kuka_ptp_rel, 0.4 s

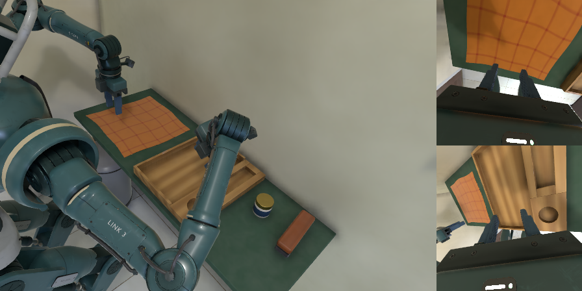R joints -4 78 33 115 -71 96 -138, 363 -367 154, 25 44 -86, -19 -85 -49, 46. L joints 107 22 -96 107 -75 86 -104, 384 31 97, 0 0 -100, -14 -99 0, 46. Torso joints 260. Base. Camera -133 -681 701, 66 37 -65, 59 -80 15

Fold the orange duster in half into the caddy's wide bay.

R: PTP_REL {A1 -0.27, A2 -14.10, A3 9.01, A4 -4.18, A5 0.83, A6 2.95, A7 -4.06}
L: PTP_REL {A1 -3.17, A2 -2.02, A3 -2.49, A4 1.39, A5 -3.67, A6 -3.29, A7 0.58}
